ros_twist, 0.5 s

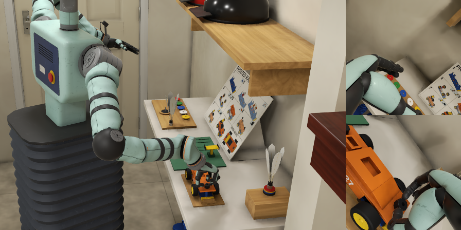R 269 -488 855, 0 0 -100, 97 -24 0, 11, tips 15 22 91, 15 55 92, 6 38 53. L 427 297 1106, 35 -90 -25, -84 -42 34, 81, tips 13 10 103, 18 -89 104, 3 -89 105. Base. Camera -620 -1516 1747, 53 74 -42, 82 -57 3

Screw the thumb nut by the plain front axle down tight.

right_twist: {linear: {x: 0.001, y: 0.001, z: -0.001}, angular: {x: 0.00, y: -0.01, z: 0.58}}
right_gripper: {position: 0.013}
right_thumb: {thumb_x: -0.002, thumb_y: -0.001, thumb_z: 0.000}
right_index: {index_x: 0.000, index_y: 0.003, index_z: 0.001}
right_middle: {middle_x: 0.000, middle_y: -0.001, middle_z: 0.016}
left_twist: {linear: {x: 0.000, y: -0.001, z: 0.000}, angular: {x: 0.00, y: 0.00, z: 0.00}}
left_gripper: {position: 0.081}
left_thumb: {thumb_x: 0.000, thumb_y: 0.000, thumb_z: 0.000}
left_index: {index_x: 0.000, index_y: 0.000, index_z: 0.000}
left_middle: {middle_x: 0.000, middle_y: 0.000, middle_z: 0.000}
cmd_vel: {linear: {x: 0.000, y: 0.000}, angular: {z: 0.000}}
